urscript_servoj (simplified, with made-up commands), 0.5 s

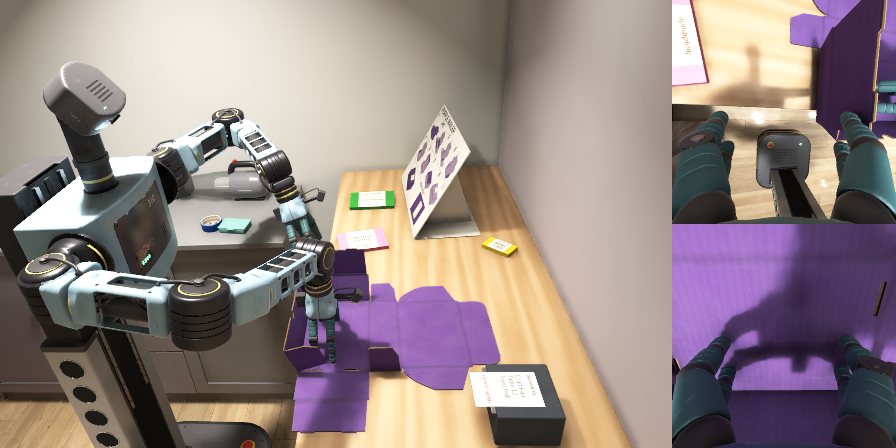R joints 89 17 -105 86 -91 75 -22, 473 -24 864, 2 1 -100, 3 -100 0, 112, tips 19 -64 131, 19 65 131, -19 66 130, -19 -64 131. L joints 102 75 -105 135 -100 66 -23, 412 206 957, 31 -20 -93, 6 -97 23, 112, tips 19 66 131, 19 -66 131, -19 -66 131, -19 66 131. Torso joints 684. Base. Camera 643 -847 1643, -13 85 -51, 99 9 -9
right: servoj([1.5564, 0.3008, -1.8256, 1.5076, -1.5798, 1.3003, -0.3886])
right: rq_move(0)
right: set_thumb([0.019, -0.064, 0.131])
right: set_index([0.019, 0.065, 0.131])
right: set_middle([-0.019, 0.066, 0.130])
right: set_ring([-0.019, -0.064, 0.131])
left: servoj([1.7824, 1.3160, -1.8323, 2.3548, -1.7511, 1.1581, -0.4008])
left: rq_move(0)
left: set_thumb([0.019, 0.066, 0.131])
left: set_index([0.019, -0.066, 0.131])
left: set_middle([-0.019, -0.066, 0.131])
left: set_ring([-0.019, 0.066, 0.131])
set_torso([0.684])
set_base([0.000, 0.000, 0.0000])

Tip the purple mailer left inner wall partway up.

right: servoj([1.5392, 0.2947, -1.8423, 1.4982, -1.5987, 1.2818, -0.3863])
right: rq_move(5)
right: set_thumb([0.019, -0.063, 0.131])
right: set_index([0.019, 0.063, 0.132])
right: set_middle([-0.019, 0.062, 0.131])
right: set_ring([-0.019, -0.063, 0.132])
left: servoj([1.7536, 1.3647, -1.8515, 2.2498, -1.7650, 1.1960, -0.5707])
left: set_thumb([0.018, 0.068, 0.130])
set_torso([0.683])
